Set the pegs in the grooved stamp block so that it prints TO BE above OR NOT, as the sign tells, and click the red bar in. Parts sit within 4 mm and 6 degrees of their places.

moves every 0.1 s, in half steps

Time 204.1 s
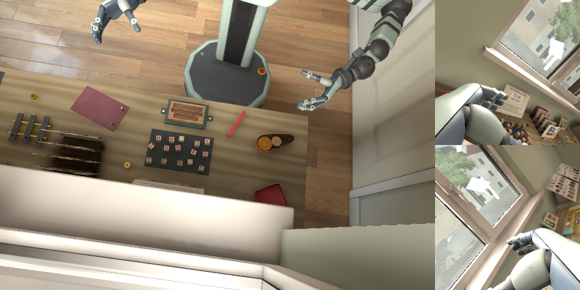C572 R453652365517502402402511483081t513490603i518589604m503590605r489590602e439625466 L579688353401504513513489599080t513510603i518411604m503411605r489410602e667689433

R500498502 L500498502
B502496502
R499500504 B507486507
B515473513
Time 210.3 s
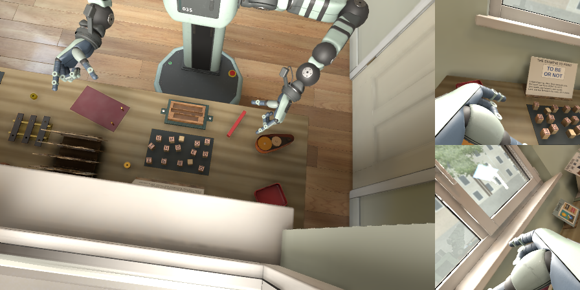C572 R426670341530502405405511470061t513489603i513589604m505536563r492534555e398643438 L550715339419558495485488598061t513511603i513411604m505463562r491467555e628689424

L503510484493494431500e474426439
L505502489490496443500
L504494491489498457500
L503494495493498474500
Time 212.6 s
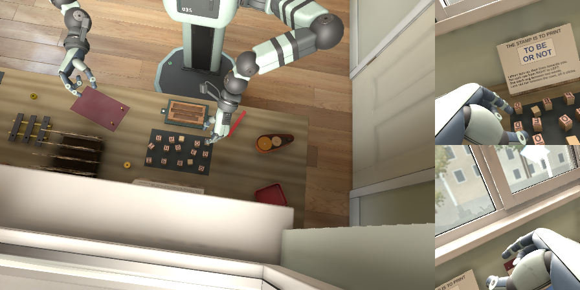C572 R426689345562530427426491433019t513517605i513560605m505536563r492534555e377681455 L508728328449585487480503598019t513483605i513440605m505463562r491467555e585662381

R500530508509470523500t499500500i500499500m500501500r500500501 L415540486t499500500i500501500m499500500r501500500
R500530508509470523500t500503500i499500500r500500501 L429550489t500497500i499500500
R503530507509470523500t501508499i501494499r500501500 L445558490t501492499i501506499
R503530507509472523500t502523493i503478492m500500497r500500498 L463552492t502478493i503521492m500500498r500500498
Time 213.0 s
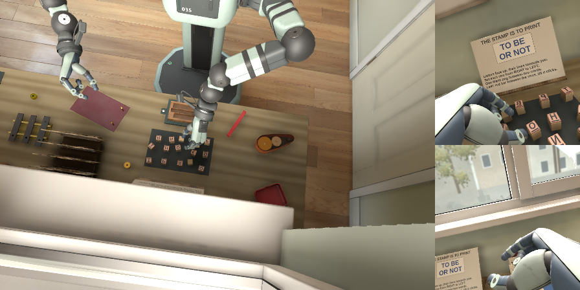C572 R426696347570545445445486418013t513521604i513556605m505537562r492534556e377685458 L491739325449585487480503598012t513479604i513445605m505463562r492467555e568667373

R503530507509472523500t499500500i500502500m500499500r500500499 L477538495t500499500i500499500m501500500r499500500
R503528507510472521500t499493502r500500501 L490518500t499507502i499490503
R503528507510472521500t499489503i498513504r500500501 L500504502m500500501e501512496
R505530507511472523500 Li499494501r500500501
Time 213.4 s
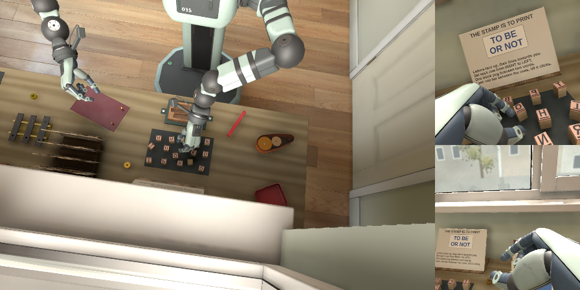C572 R426703349572557461463485408009t512524604i513555604m505536562r492534555e377683456 L488744324449585487480503598009t513476604i513446605m506463562r491467555e564670371

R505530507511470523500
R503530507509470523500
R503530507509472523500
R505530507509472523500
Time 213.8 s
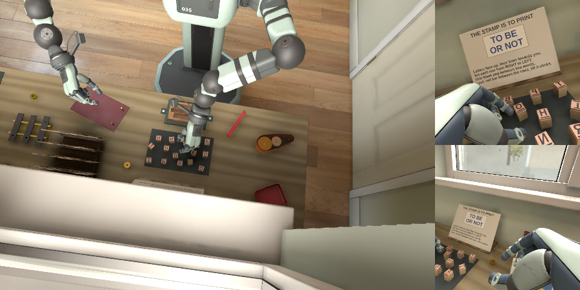C572 R426710350568571481486488402013t512521604i513557605m505536562r492534555e378677451 L488745324449585487480503598014t512479605i513442605m505463562r491467556e564671371

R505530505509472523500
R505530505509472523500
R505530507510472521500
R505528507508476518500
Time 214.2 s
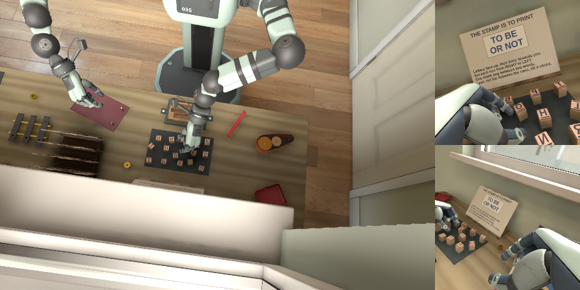C572 R427718352556583503511495401013t512521605i513557605m505536562r492534555e381670444 L488744324449585487480503598014t512479605i513442605m505463562r491467556e564671371

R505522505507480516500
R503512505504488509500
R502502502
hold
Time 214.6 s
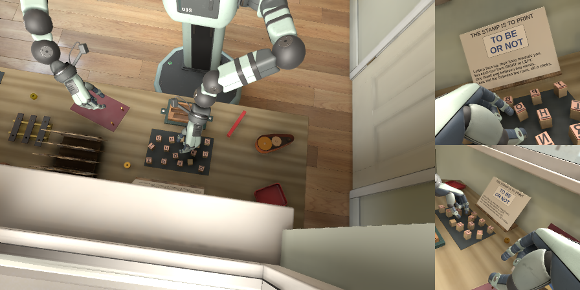C572 R427722353549586510521500402013t512521605i513557605m505536562r492534555e383667441 L488744324449585487480503598014t512479605i513442605m505463562r491467556e564671371

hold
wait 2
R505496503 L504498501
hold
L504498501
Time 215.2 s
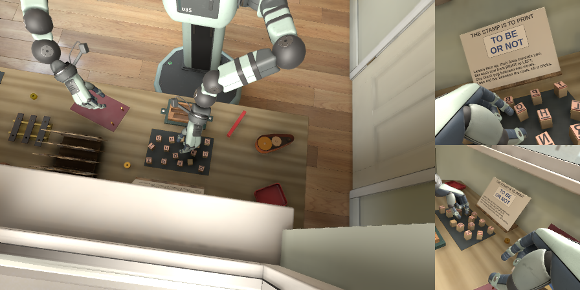C572 R427721353549586510521500402013t512521605i513557605m505536562r492534555e383667441 L488744324449585487480503598014t512479605i513442605m505463562r491467556e564671371

hold
hold
R511500496499494506500 L507478504498502500500
R525500489497486512500 L517454506
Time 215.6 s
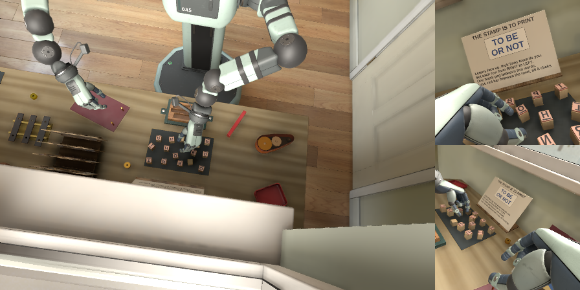C572 R428722352547588511524500403013t512521605i513557605m505536562r492534555e383666440 L489741324449585486480504598014t512479605i513442605m505463562r491467556e565670372

R537500481495478515500 L543446509500506500500
R544500477494474517500 L569450513502510500500
R546502475491472521500 L587456515500512500500
R548502476489472520500 L590462518500512502500
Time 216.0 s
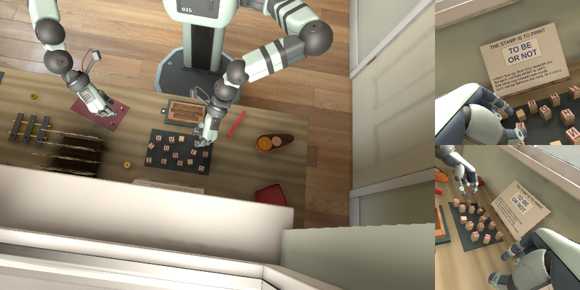C572 R437722347532594514543500410013t512521605i513557605m505536562r492534555e390659430 L504731327448585490487504599014t512479605i513442605m505463562r491467556e581663378

R546502475490472518500 L592466520500512500500
R546502475488470518500 L592466520500512500500e600514559
R546504475488470518500 L592466518500512500500e597522564
R546504477486470517500 L592466518502512500500e586524568
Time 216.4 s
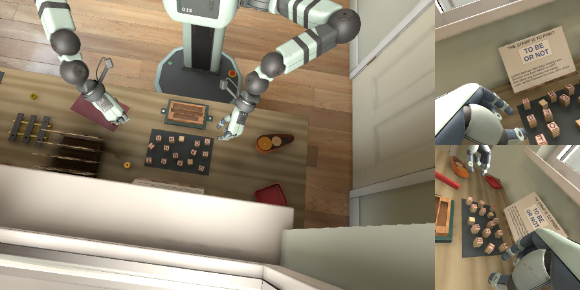C572 R446724341516598512562499421013t512521605i513557605m505536562r492534555e398655420 L523724331447585495496504600014t512479605i513442605m505463562r491467556e603666391

R546502477484472515500 L592466518502512500500e577526570
R544504477484472515500 L590466520500512500500e567532570
R544504477484472515500 L590466520500512500500
R544504479483470513500 L588468517500512500500
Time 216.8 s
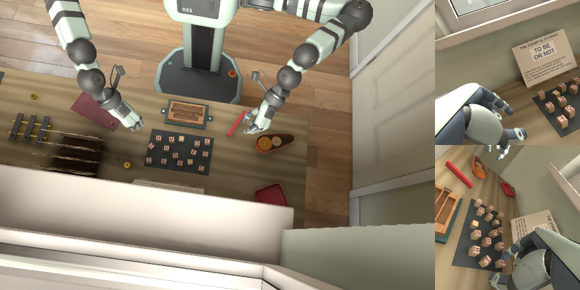C572 R454725337505600504575499434013t512521605i513557605m505536562r492534555e407653412 L540718334447585499504504600014t512479605i513442605m505463562r491467556e618672407

R542502478481470512500 L577470515500510500500
R542504478481470510500 L561476513500508498500
R542504476481472510500 L533486509
R540506478481472510500 L509494504
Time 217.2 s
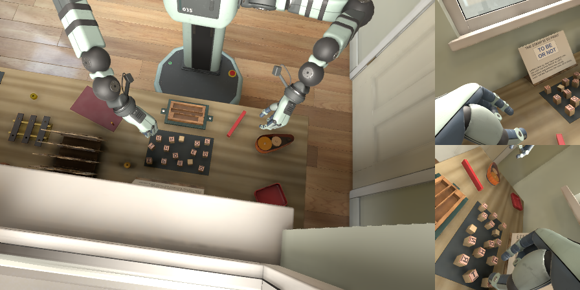C572 R463726331497599490588498453013t512521605i513557605m505536562r492534555e414652406 L554714337447585502510504599014t512479605i513442605m505463562r491467556e624678415

R540504478480470508500 L498498502500500500500
R539506480480470506500 L498498502
R539506480478472506500
R539510480478472506500
